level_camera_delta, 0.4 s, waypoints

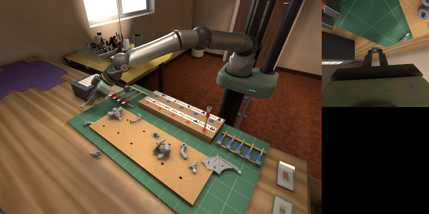R -308 427 599, -69 70 -18, 23 -1 -97, 19. Base. Camera 491, 0 61 79, 100 0 0

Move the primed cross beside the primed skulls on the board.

R631464414494490489498 B500500500
